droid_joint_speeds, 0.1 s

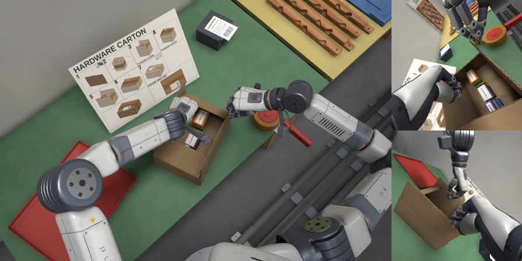R joints 29 69 -26 114 97 -50 -29, 506 -252 1035, 20 24 -95, 55 78 31, 0, tips 14 41 123, 21 51 126, 4 50 125, -13 51 122, -28 53 110. L joints 115 0 -130 89 81 -26 48, 568 -115 999, 11 8 -99, -62 78 -1, 0, tips 15 -41 124, 23 -50 126, 6 -50 125, -10 -40 61, -21 -40 55. Torso joints 736. Base. Camera 140 47 2030, 34 -16 -93, -43 -90 0

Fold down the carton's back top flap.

[-0.55, 0.18, -0.15, 0.10, 0.16, 0.86, -0.34, 1.00, 0.000, 0.000, 0.000, 0.000, 0.000, 0.000, 0.000, 0.000, 0.000, 0.000, 0.000, 0.000, 0.000, 0.000, 0.000, -0.05, -0.05, 0.00, -0.07, 0.02, -0.01, -0.02, 1.00, 0.000, 0.000, 0.000, 0.000, 0.000, 0.000, 0.000, 0.000, 0.000, 0.000, 0.000, 0.000, 0.009, -0.002, 0.006, 0.013, 0.000, 0.000, 0.00]
